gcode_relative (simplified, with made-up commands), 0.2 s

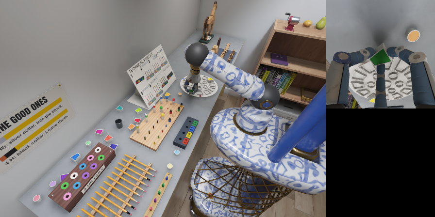R 440 -222 63, 1 0 -100, 79 -61 0, 28, tips 0 -21 146, 19 11 146, -19 11 146. Base. Camera 178 704 822, 33 -63 -70, -88 -47 2

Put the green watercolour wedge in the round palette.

G91 G1 X8.2 Y-52.5 Z5.2 A0.0 B0.0 C-17.0 S13.1
